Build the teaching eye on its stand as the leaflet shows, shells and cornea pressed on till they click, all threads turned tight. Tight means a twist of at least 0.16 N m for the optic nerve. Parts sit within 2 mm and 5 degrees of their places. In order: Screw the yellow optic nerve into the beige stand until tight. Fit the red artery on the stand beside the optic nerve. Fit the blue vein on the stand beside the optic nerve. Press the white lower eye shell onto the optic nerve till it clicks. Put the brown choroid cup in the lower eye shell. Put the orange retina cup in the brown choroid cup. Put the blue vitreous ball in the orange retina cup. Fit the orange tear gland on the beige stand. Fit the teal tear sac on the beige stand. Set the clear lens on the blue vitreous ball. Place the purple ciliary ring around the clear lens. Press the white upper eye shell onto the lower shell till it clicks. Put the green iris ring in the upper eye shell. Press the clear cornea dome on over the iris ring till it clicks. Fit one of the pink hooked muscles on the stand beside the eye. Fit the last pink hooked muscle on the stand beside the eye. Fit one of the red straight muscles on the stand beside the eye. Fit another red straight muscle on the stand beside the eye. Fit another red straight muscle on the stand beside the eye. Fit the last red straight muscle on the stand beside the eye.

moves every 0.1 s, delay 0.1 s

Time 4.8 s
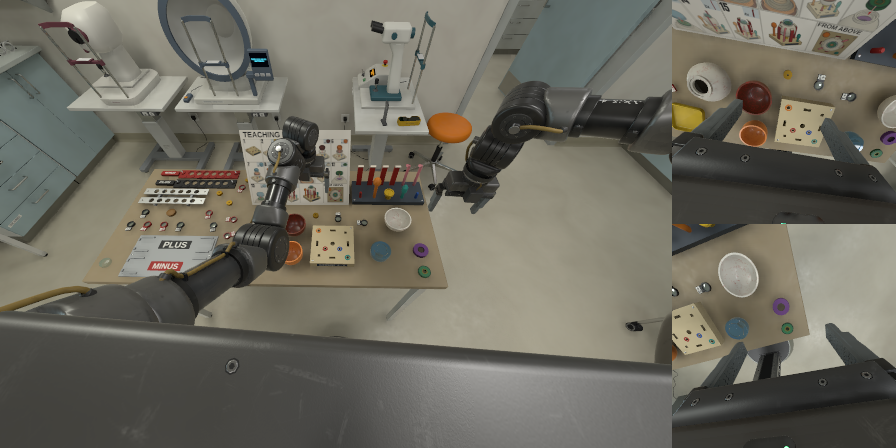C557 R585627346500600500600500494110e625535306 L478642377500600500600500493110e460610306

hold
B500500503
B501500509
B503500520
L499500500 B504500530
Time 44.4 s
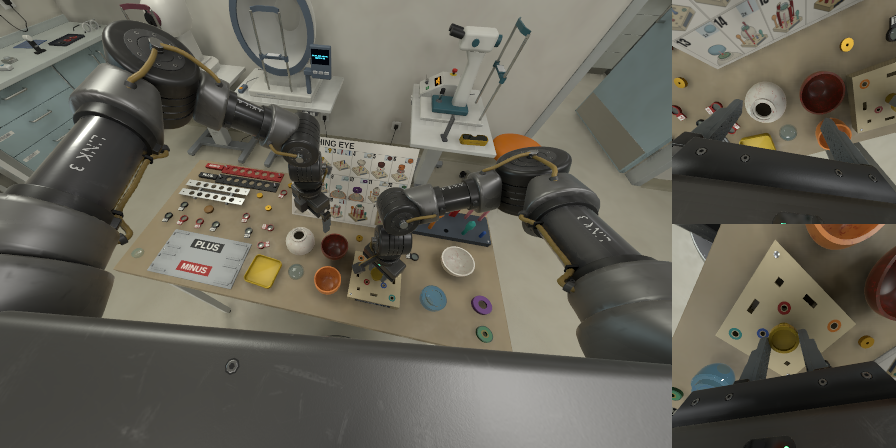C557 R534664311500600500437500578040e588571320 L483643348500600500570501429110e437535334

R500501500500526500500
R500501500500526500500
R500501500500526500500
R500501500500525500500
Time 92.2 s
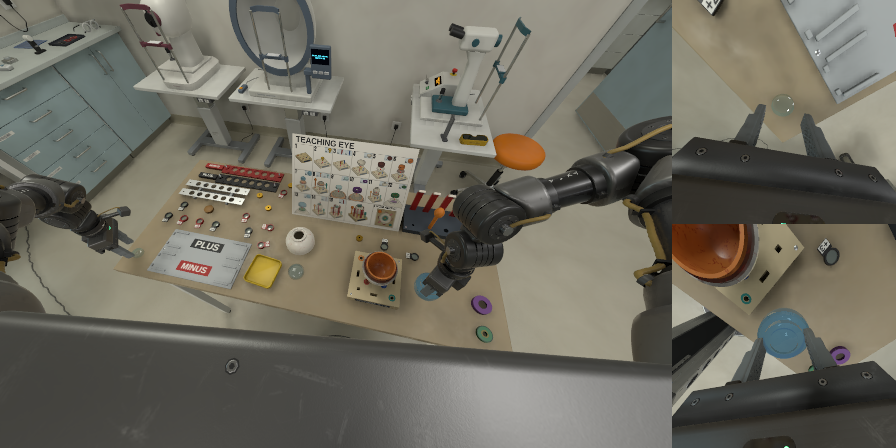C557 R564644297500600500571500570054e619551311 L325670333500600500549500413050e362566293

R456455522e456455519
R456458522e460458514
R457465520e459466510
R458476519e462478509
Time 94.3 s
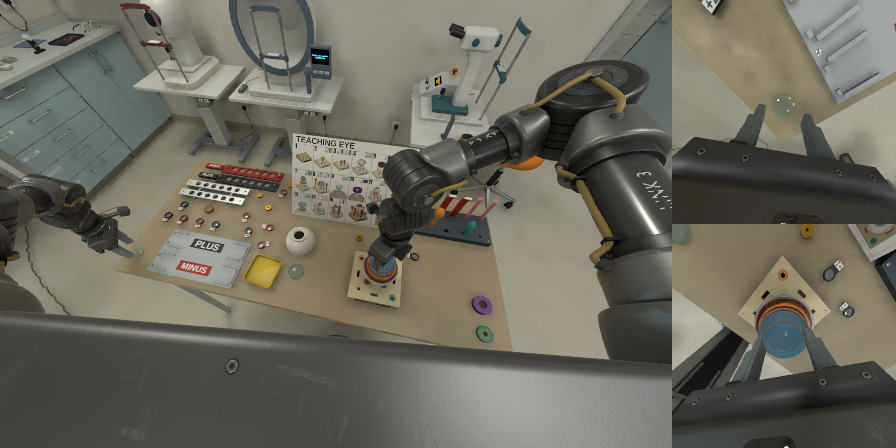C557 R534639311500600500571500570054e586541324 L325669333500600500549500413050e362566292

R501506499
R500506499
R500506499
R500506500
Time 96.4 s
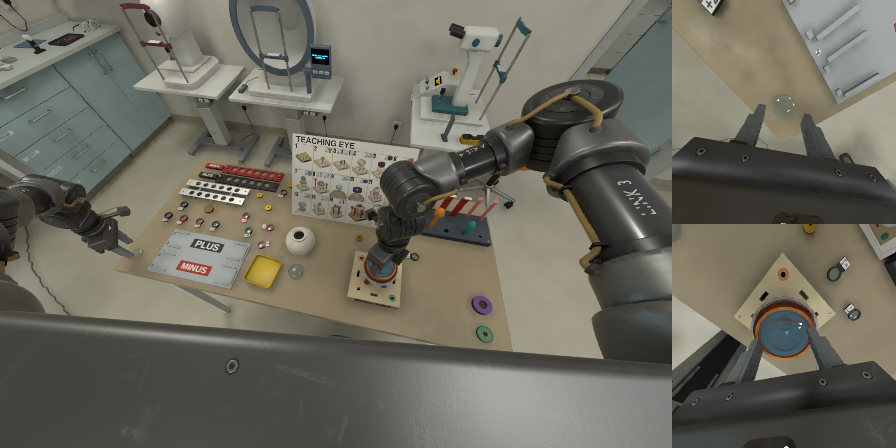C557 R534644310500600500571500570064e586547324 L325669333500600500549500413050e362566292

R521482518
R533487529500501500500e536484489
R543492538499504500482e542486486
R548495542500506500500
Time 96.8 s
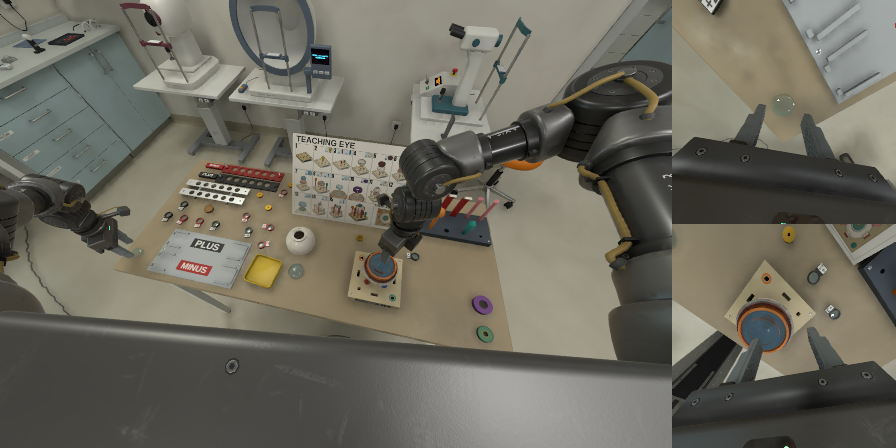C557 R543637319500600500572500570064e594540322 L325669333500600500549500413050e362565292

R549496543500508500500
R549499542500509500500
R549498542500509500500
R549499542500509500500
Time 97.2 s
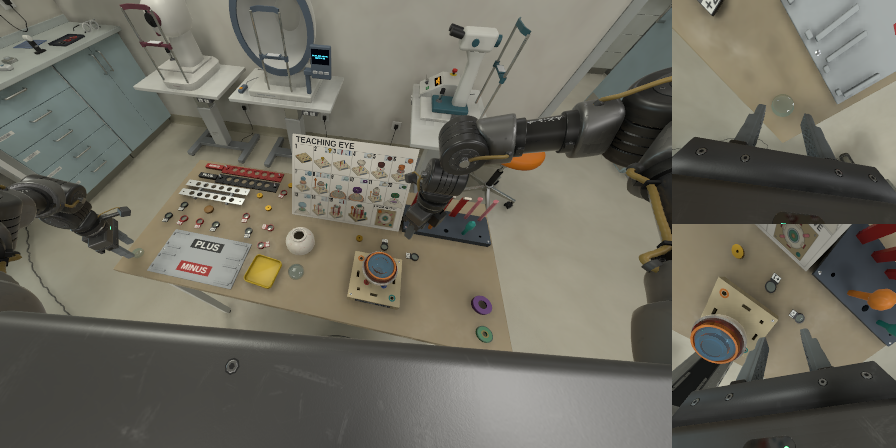C557 R561637335500600499579501562046e609538316 L325670333500600500549500413050e362566293

R549500542501509500500e515498491
R549500542501509500500
R544501538501507499500
R538504532500505499500
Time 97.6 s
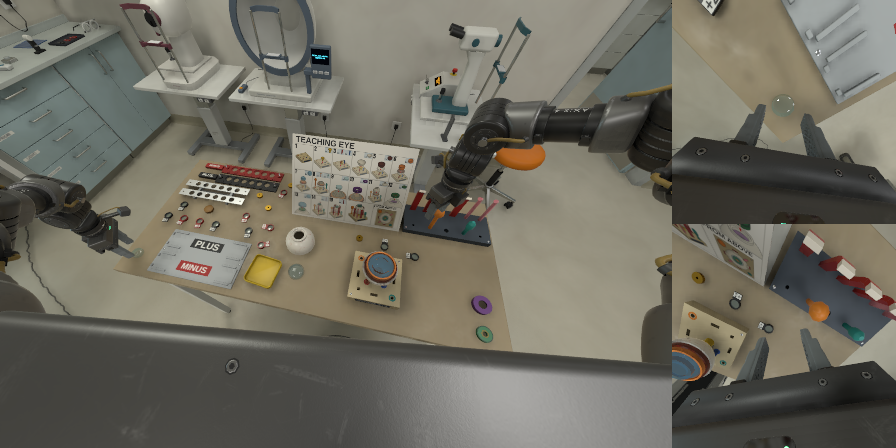C557 R579636351499600499585501552046e616538312 L325669333500600500549500413050e362566292

R526508522
R515510513
R505508505
R501504501501500500500
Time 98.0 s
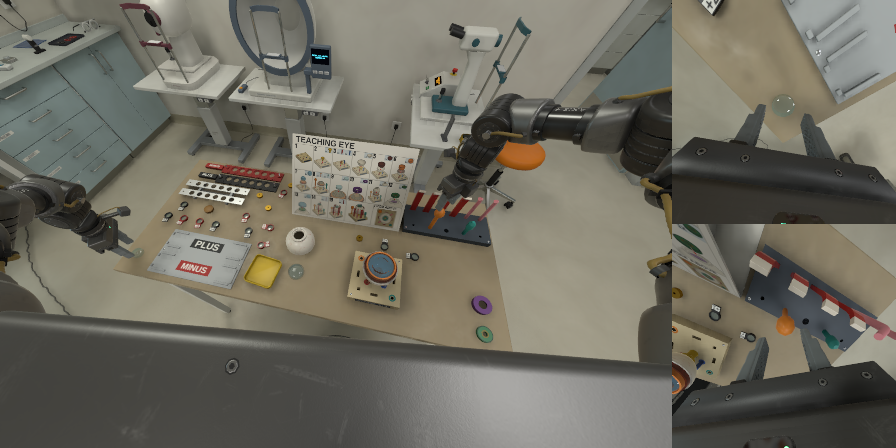C557 R589639359500600499587501550046e616540312 L325670333500600500549500413050e362566292

hold
hold
hold
R500507500
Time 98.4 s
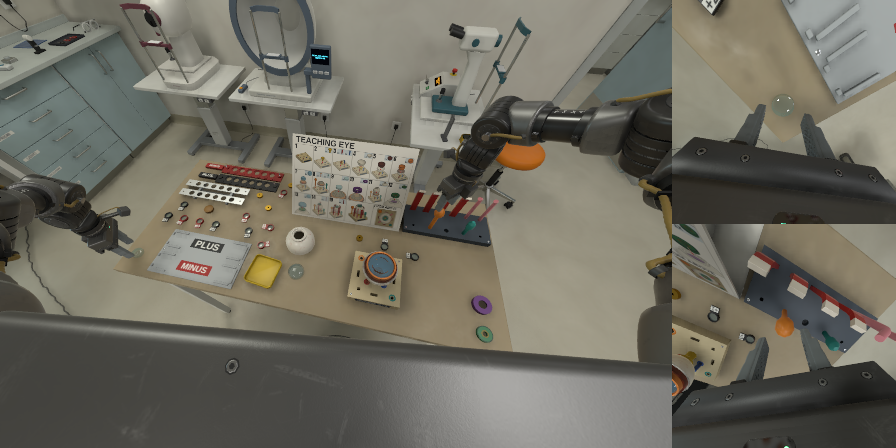C557 R589640359500600500587500550046e616541313 L325670333500600500549500413050e362566293

R500515501
R500525500
R500529500
R500526499
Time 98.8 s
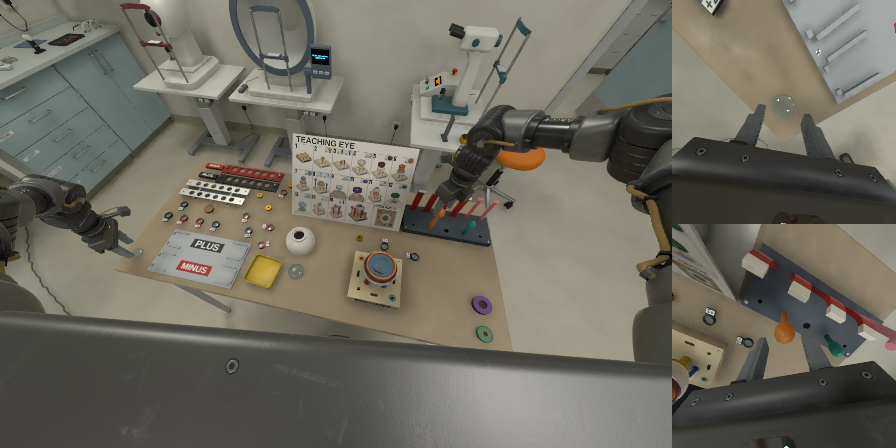C557 R589646359500600500587500550046e615544313 L325670333500600500549500413050e362566293

R500518500500500500477
hold
R500503500
hold
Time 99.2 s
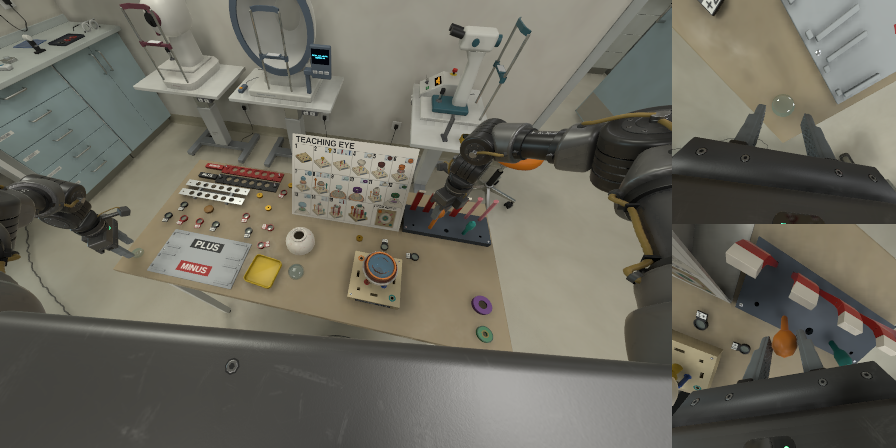C557 R589652359500600499587500550031e613550314 L325670333500600500549500413050e362566292

R500499500
R500491500e501492501
R500482500e503485500
R499473499500500500490e504479498
R496470497
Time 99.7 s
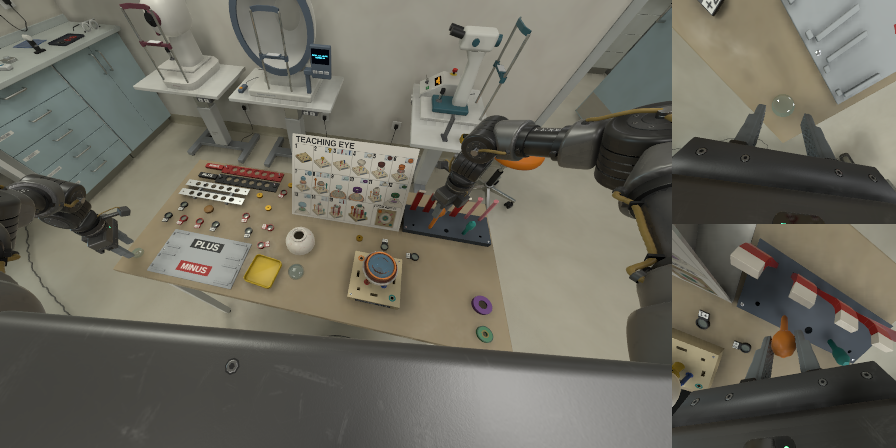C557 R588650359500600500587500550030e614547314 L325669333500600500549500413050e362566292

R482475490
R466483482
R450491474
R442495471e484497509
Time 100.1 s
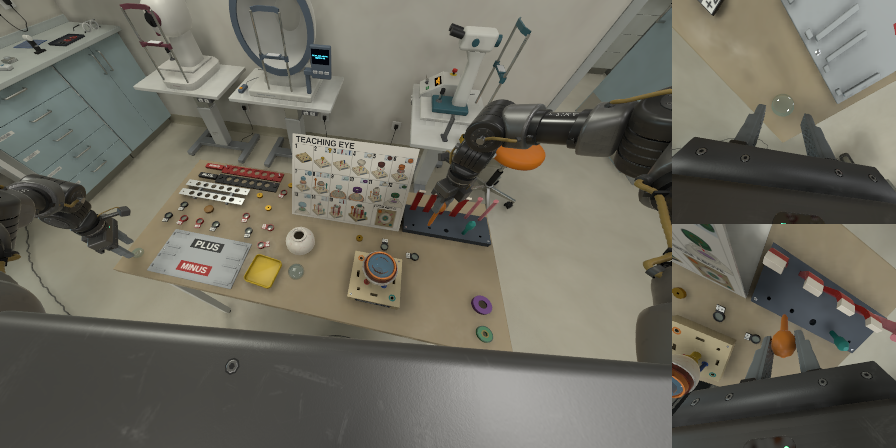C557 R582640356500600500587500550030e614541313 L325669333500600500549500413050e362566293

R438498468e475499513
R436499468e469500515
R437500468
R437502469
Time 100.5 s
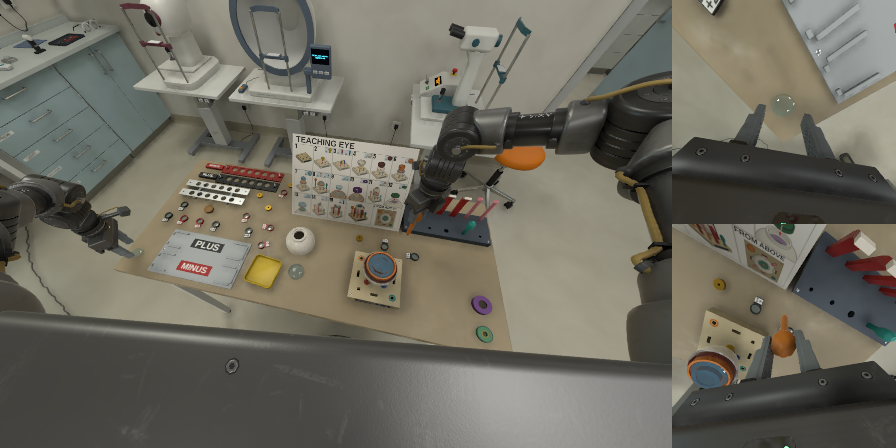C557 R560639344500600500587500550030e606541317 L325670333500600500549500413050e362566293

R437501471
R438503472e451508514
R445507475e453510511
R454511480e458511508
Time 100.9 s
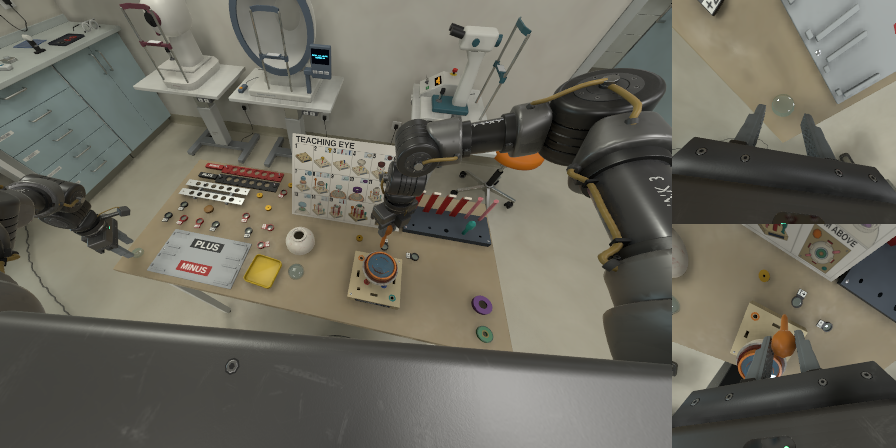C557 R536640333500600500587500550030e589543323 L325669333500600500549500413050e362566292

R471513488
R487513494
R497508498
hold
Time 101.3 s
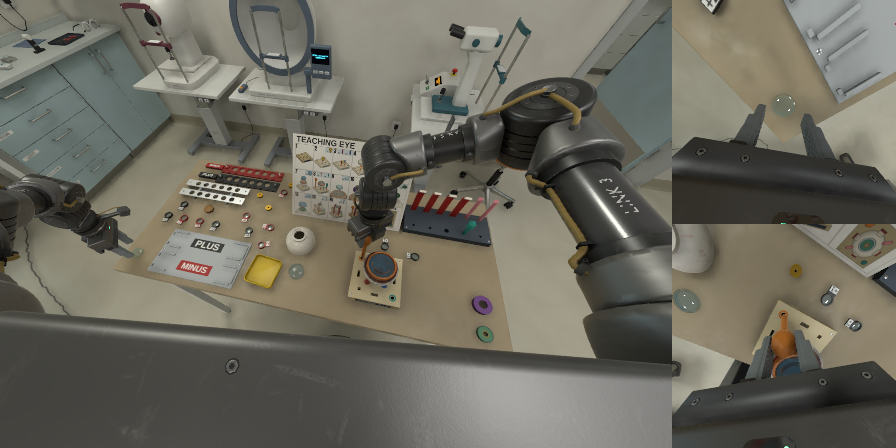C557 R524644327500600499587500550030e578547325 L325670333500600500549500413050e362566292

hold
R500500500
hold
R501501500
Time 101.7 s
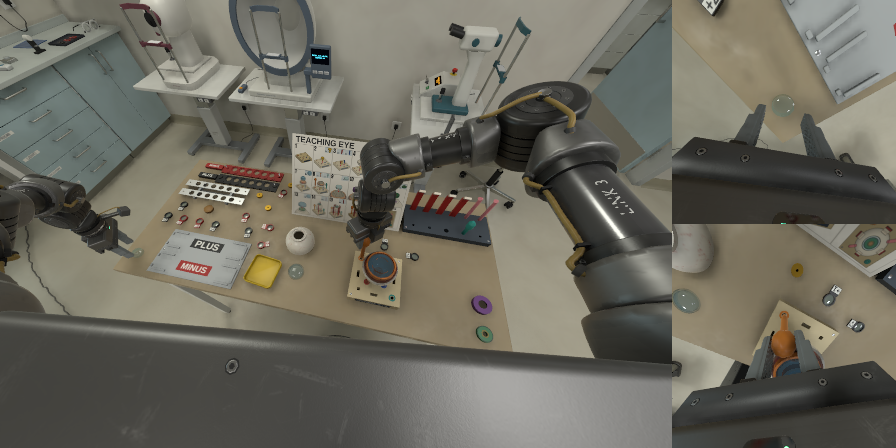C557 R523645327500600499587500550030e577548325 L325669333500600500549500413050e362566292

R502502499501500501500
R502504499501500502500
R501505499
R500506500
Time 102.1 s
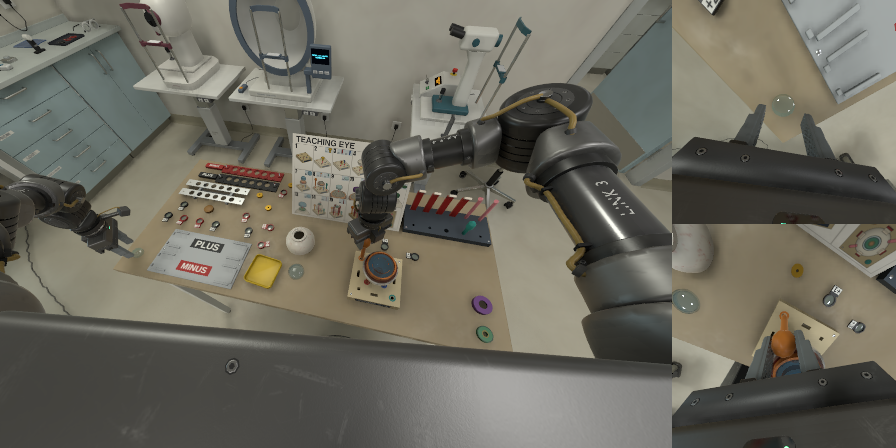C557 R523646327499600500587501550030e578549325 L325669333500600500549500413050e362566292

R499506500
R499506500
R500506500
R500506500
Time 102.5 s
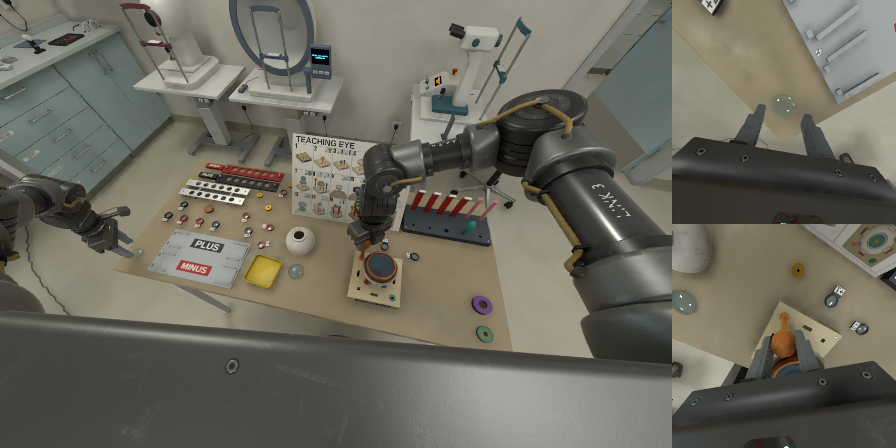C557 R523648327499600500587501550030e578551325 L325669333500600500549500413050e362566292

R500506500
R500504500
R500502500
hold
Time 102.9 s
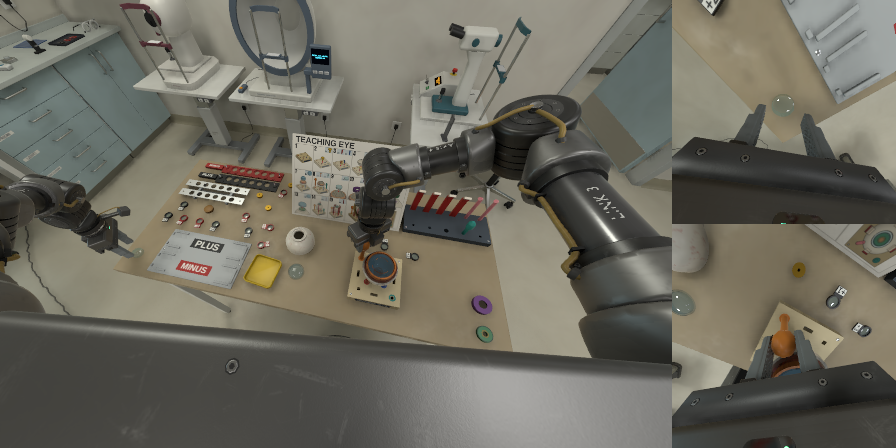C557 R523650327499600500587501550030e578553325 L325669333500600500549500413050e362566292

hold
R500500500500500500511
hold
hold
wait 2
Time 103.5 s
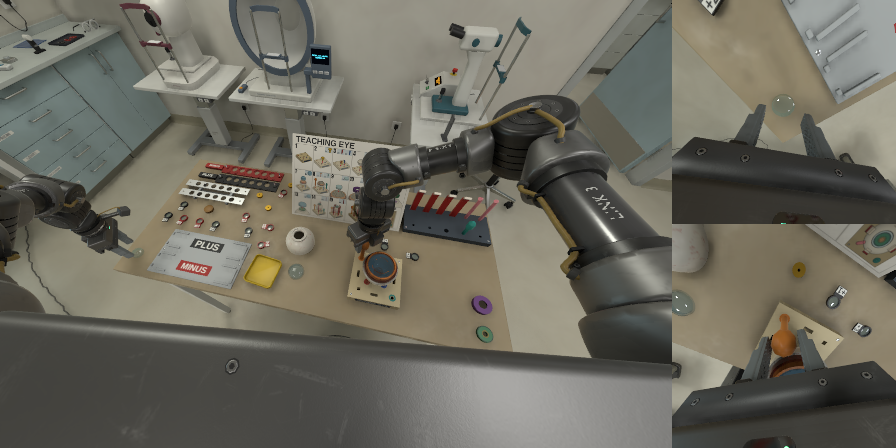C557 R523650327499600500587501550041e578553325 L325669333500600500549500413050e362566292

hold
R501496500
R501489500
R503478501
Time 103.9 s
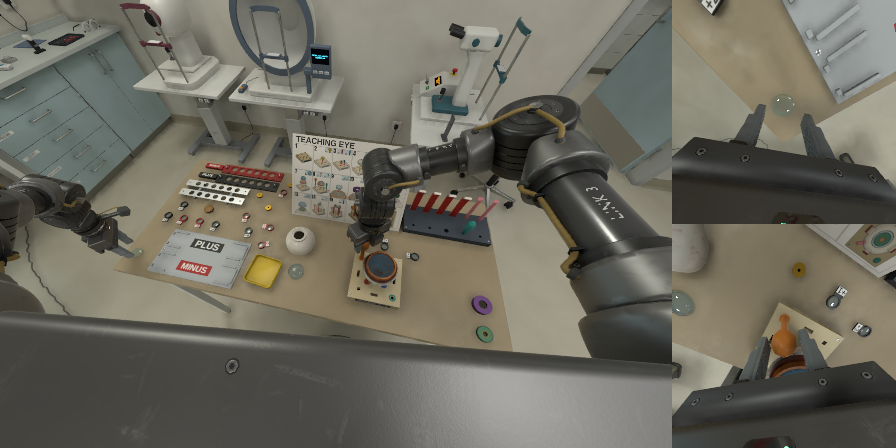C557 R523650327499600500587501550041e578552325 L325669333500600500549500413050e362566292

R508468502e511474499
R520468505e521472497
R536477510e533479493
R550489514500500500497e546487490
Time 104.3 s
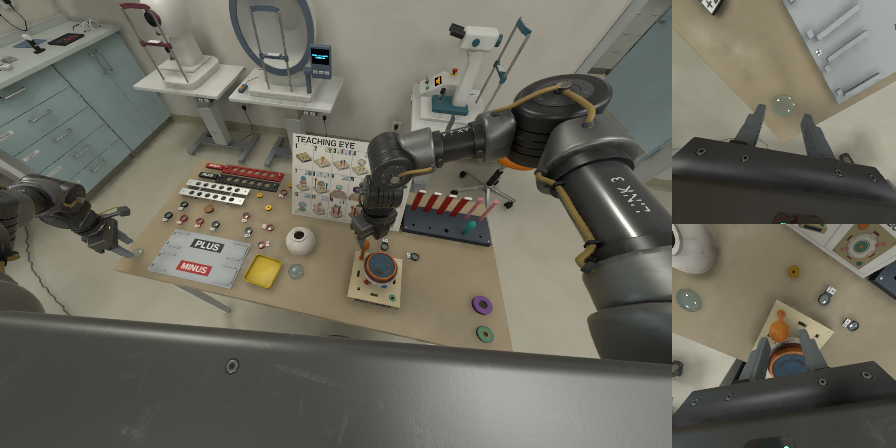C557 R526640328499600501587501550041e582544325 L325670333500600500549500413050e362566292

R559497518e551492486
R564500520
R565504519499499500500
R565503519500498500500
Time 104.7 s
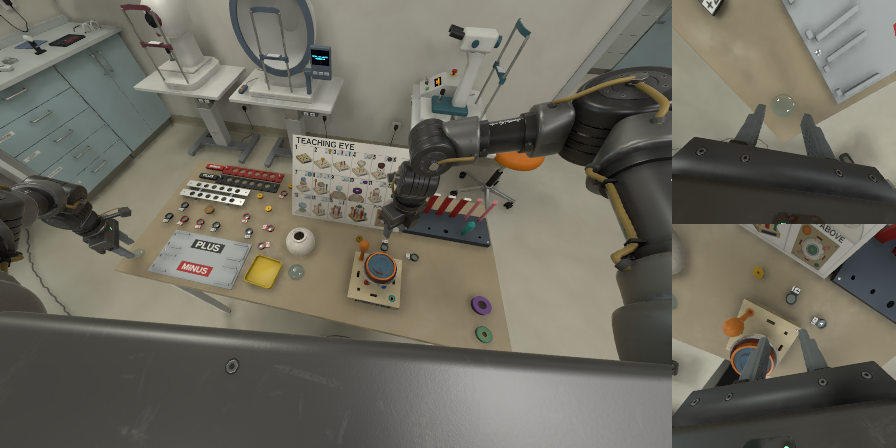C557 R547638334498600500587501550041e600541320 L325670333500600500549500413050e362567293

R564503519500497499500
R564504519500496499500e534498480
R565505518500496499500e529497481
R565506518500496499500e526500482
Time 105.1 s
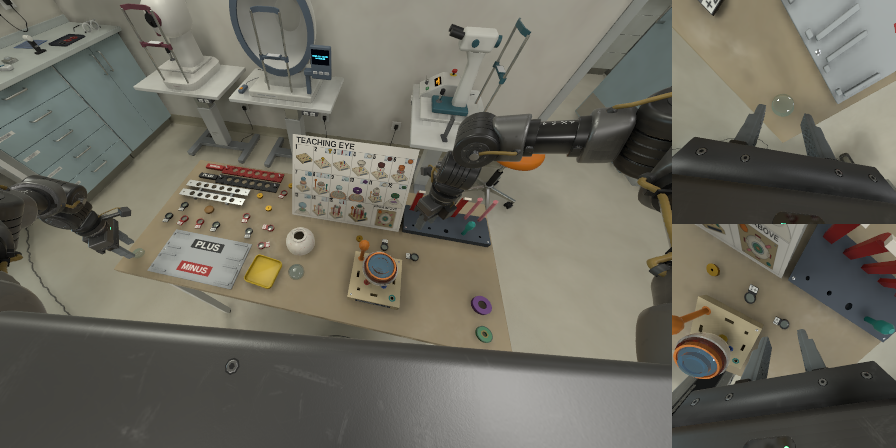C557 R571639342499600500585501553038e617541312 L325670333500600500549500413050e362566293

R565507517500497499500e524501483
R565509516500498499500e521502485
R565511515
R560512513
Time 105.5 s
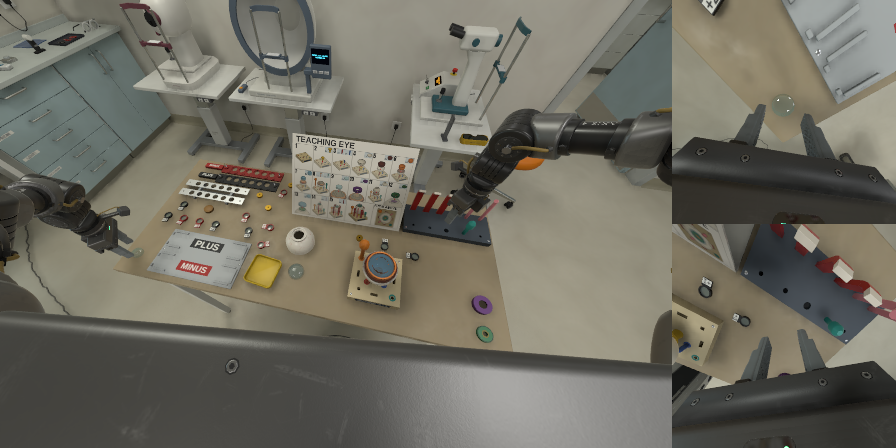C557 R596642348499600499582501557038e626541305 L325669333500600500549500413050e362566292

R551515509
R536515505
R521514503
R508509502
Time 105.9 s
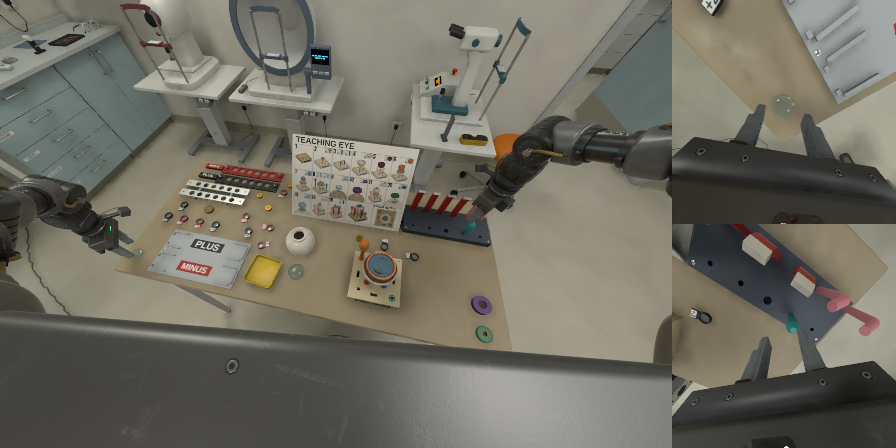C557 R616647352500600499582501557038e630545303 L325670333500600500549500413050e362566293

hold
R500501500
hold
hold
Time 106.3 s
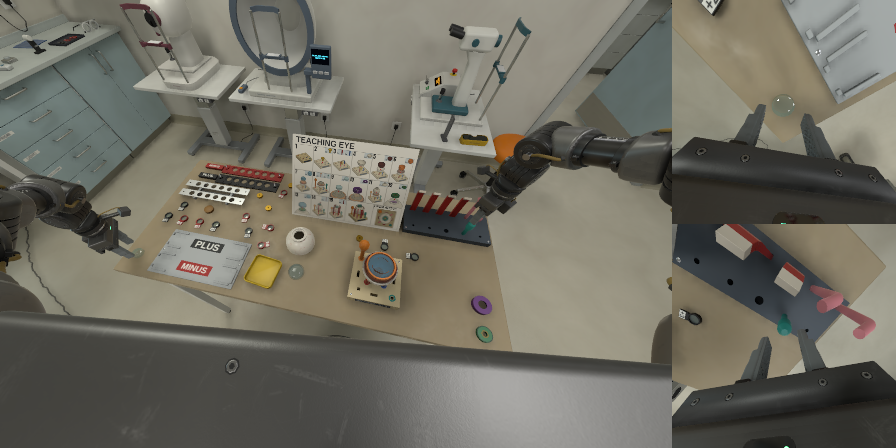C557 R618650353500600499582500557038e630547303 L325670333500600500549500413050e362566293

hold
hold
hold
R499507501
R500515501
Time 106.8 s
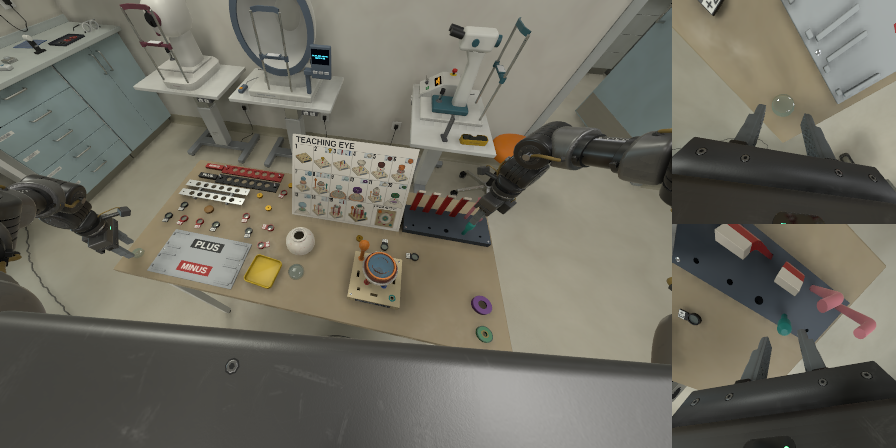C557 R618650353500600499582500557038e630547303 L325670333500600500549500413050e362566293

R500525501
R501529500
R500526500
R500518500501500500479
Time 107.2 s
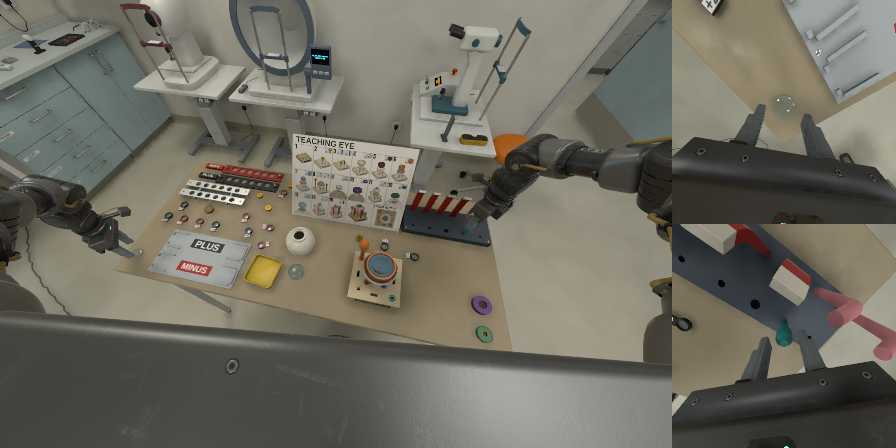C557 R618659353500600499582501557038e628552304 L325670333500600500549500413050e362566292

R500508500
hold
hold
hold
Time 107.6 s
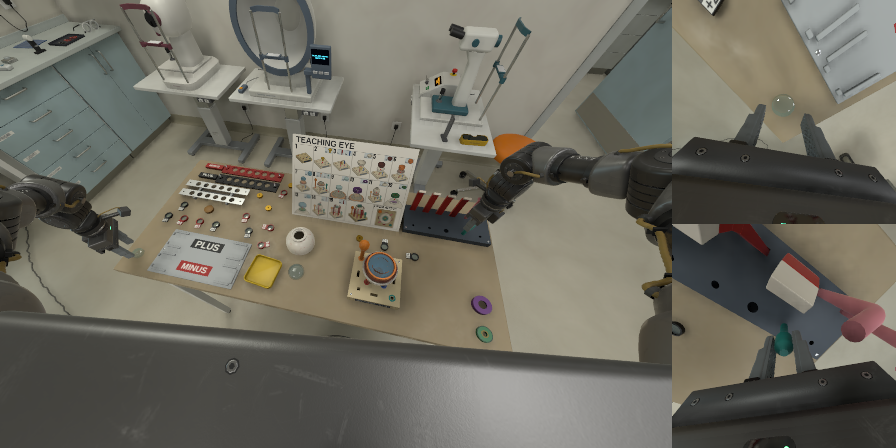C557 R618662353500600500582500557023e627556304 L325670333500600500549500413050e362566293

hold
R500498500500500500493
R500492500
R500483500500500500504
R499474499
R495468496
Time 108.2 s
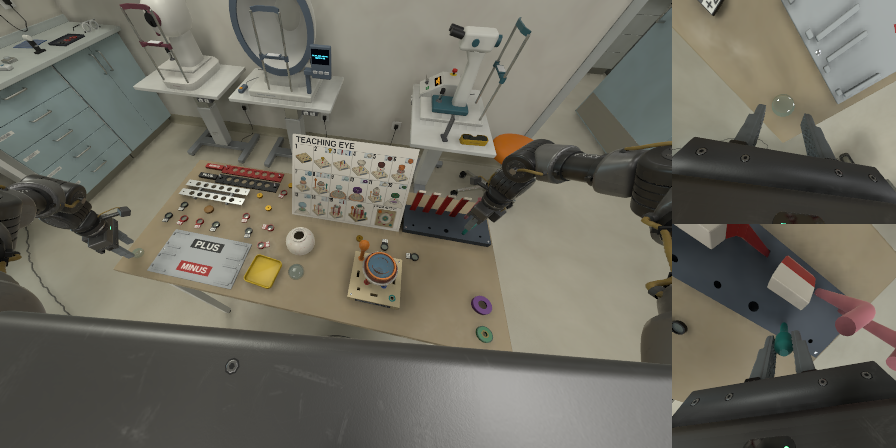C557 R618660353500600500582500557023e628554304 L325670333500600500549500413050e362566292

R484473487
R472481477
R459492466
R453497461
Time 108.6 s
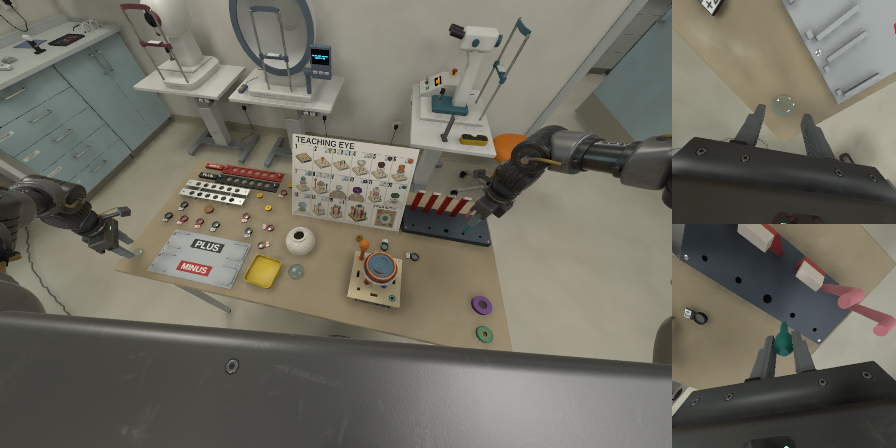C557 R613650349500600500582500557023e632547301 L325670333500600500549500413050e362566293

R448502458499497500500
R448503458499495501500
R448504458499492501500
R448504457500490501500e485506513
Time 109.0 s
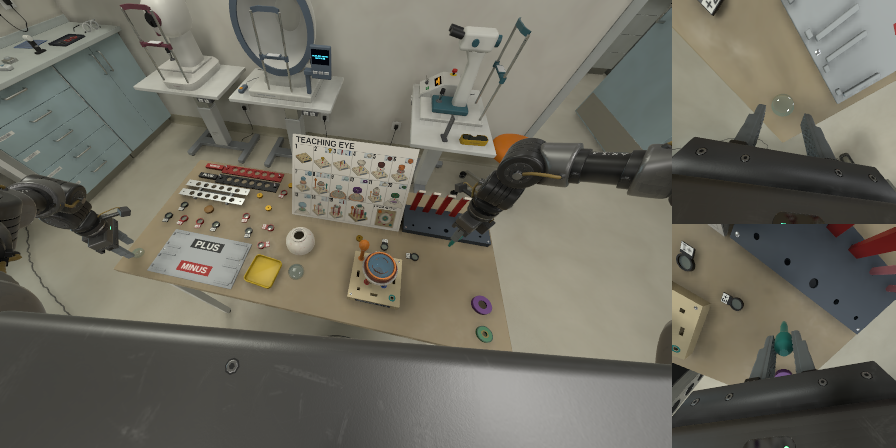C557 R594650334500600500580500559023e633548300 L325670333500600500549500413050e362566293

R447503457500489500500
R448502457499489500500
R447501458499489500500
R448501459499490500500
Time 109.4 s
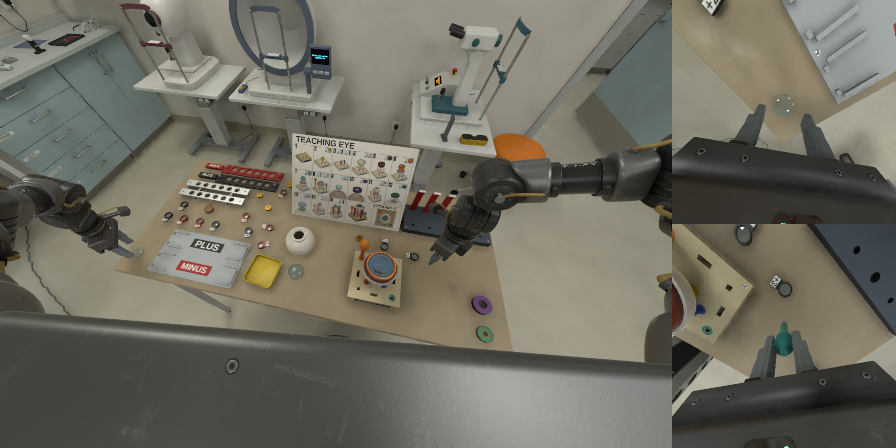C557 R575650317500600500572500569023e625550306 L325669333500600500549500413050e362566293

R447501459500493500500e449510531
R449501460e442511530
R456503466e444511525
R465507472
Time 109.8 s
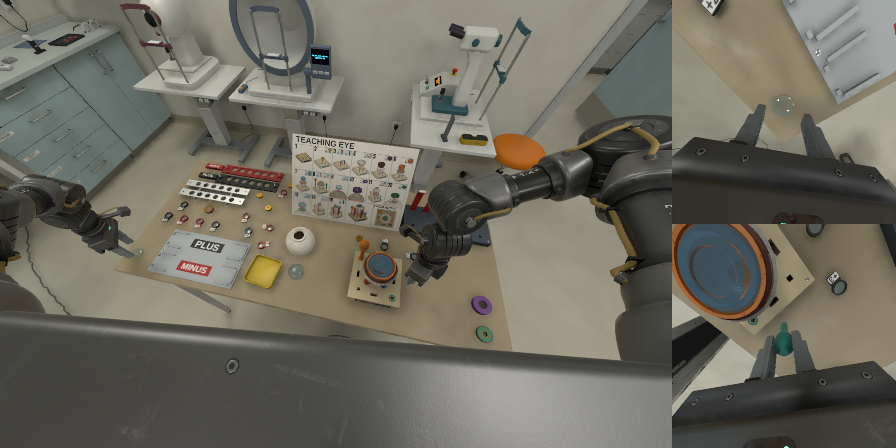C557 R555651302500600500565499576023e607555317 L325670333500600500549500413050e362566292

R478509483
R490510492
R498507498
R501503500500499501500
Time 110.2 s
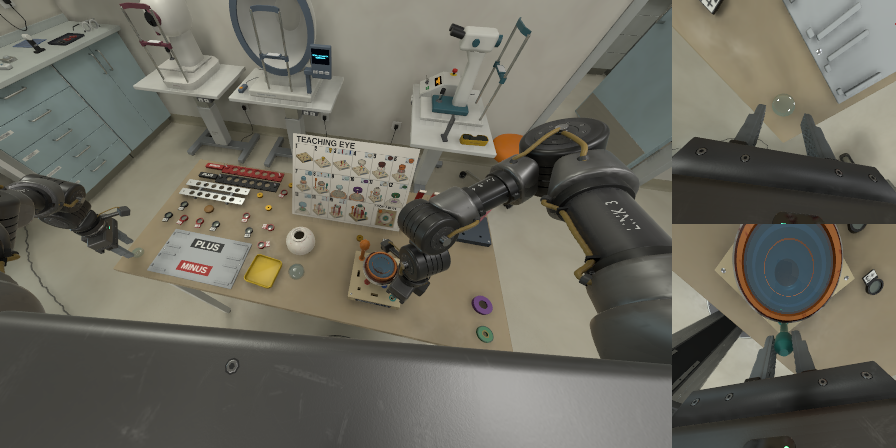C557 R545654294501600500565500576023e593560321 L325670333500600500549500413050e362566292

R501501500
R500500500
hold
R500501500
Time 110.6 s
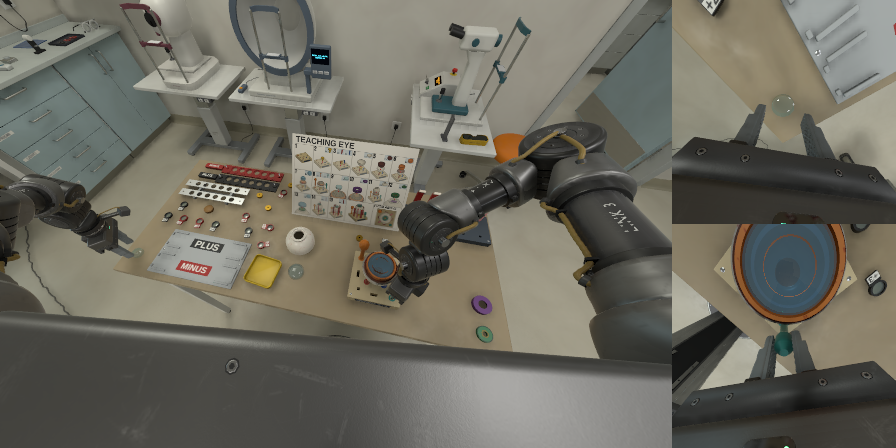C557 R545655294500600500564500577023e594561321 L325669333500600500549500413050e362566292

R500503500
R501505499
R501506499
R500506500
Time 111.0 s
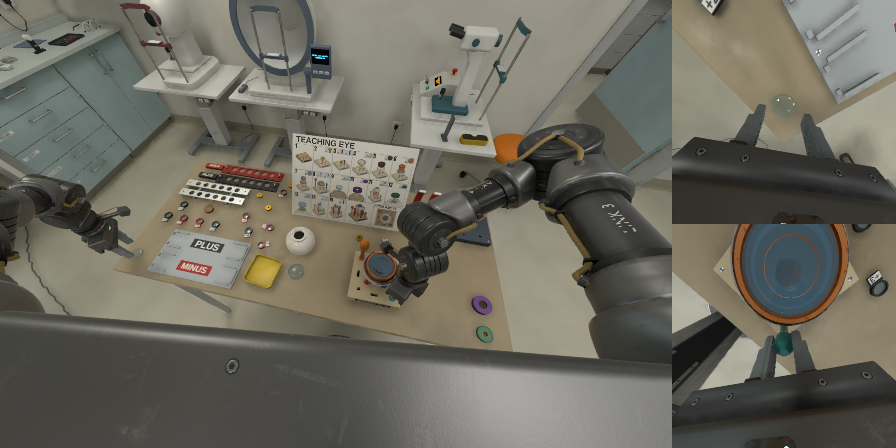C557 R545656294500600500564500577023e594561321 L325669333500600500549500413050e362566292

R500506501
R500506500
R500506500
R500505500
